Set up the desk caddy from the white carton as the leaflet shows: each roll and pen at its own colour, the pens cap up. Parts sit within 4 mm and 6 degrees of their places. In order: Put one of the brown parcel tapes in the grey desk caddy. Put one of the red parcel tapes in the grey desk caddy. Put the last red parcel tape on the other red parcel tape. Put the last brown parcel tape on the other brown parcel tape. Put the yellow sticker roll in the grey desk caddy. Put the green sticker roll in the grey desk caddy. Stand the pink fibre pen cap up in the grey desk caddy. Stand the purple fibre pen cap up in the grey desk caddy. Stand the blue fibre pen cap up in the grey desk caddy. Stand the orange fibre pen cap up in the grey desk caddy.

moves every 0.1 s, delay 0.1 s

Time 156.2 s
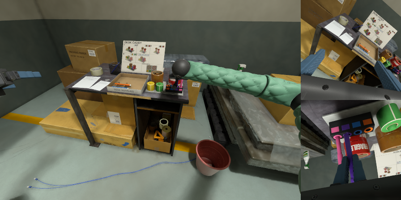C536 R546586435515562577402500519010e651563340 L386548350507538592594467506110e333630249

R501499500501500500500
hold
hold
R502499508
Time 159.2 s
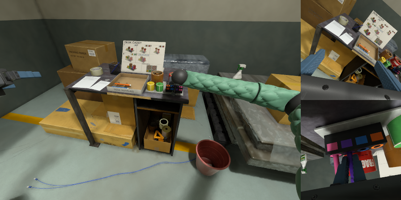C536 R547601443515561578402500519010e650569340 L386548350507538592594467506110e333630249

hold
R500494494
R498486485
R495478475499502502500
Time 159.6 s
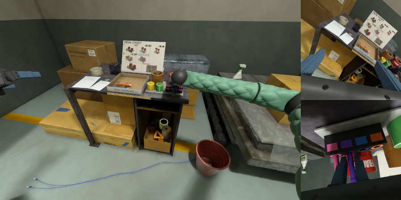C536 R547601442515561578402500519016e650569340 L386548350507538592594467506110e333630249

R491473470496505506500
R484475475493508510500
R476481485491510512500
R469489494491511513500
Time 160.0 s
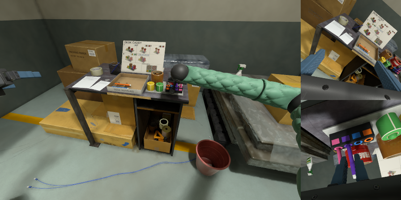C536 R543592432514566574403493525016e650566341 L386548350507538592594467506110e333630249

R467494499491512513500
R465496501491512514500
R466497502491512514500
R467498503491511514500
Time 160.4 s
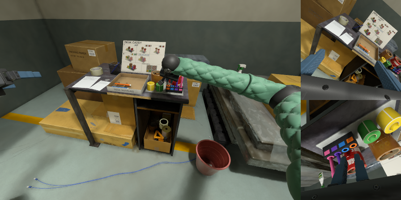C536 R530589431512578562411480542016e638568350 L386548350507538592594467506110e333630249

R466499503491511514500
R466501504491512513500
R466502504491512513500
R467502505492511513500
